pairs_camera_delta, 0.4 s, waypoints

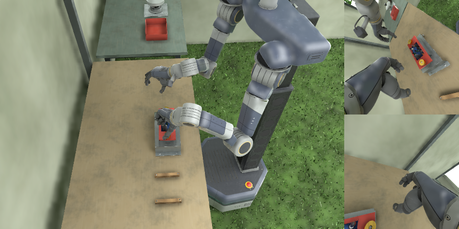R -82 -132 1347, -25 55 79, -83 -54 12, 59, tips 15 10 124, 24 84 125, 7 84 125, -10 40 66, -21 39 59. L -37 62 1157, -44 67 60, 20 72 -67, 60, tips 16 -10 125, 24 -84 126, 6 -85 125, -9 -40 64, -22 -41 58. Base. Camera 1154, -1 -63 -77

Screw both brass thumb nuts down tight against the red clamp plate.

R: position x=-74 y=-92 z=+19 rotation rx=+1.5 ry=-11.8 rz=+21.8 grip=+1 index index_x=+0 index_y=+0 index_z=+0 middle middle_x=+0 middle_y=+0 middle_z=+0 ring ring_x=+0 ring_y=+0 ring_z=+0 little little_x=+1 little_y=+0 little_z=+0 | L: position x=-13 y=+8 z=-59 rotation rx=-6.5 ry=-15.2 rz=+12.3 grip=-1 thumb thumb_x=+0 thumb_y=+0 thumb_z=+0 index index_x=+1 index_y=+0 index_z=+0 middle middle_x=+0 middle_y=+0 middle_z=+0 ring ring_x=-1 ring_y=+0 ring_z=+2 little little_x=+1 little_y=+2 little_z=+2 | base forward=+0 left=+0 turn_left=+0.0
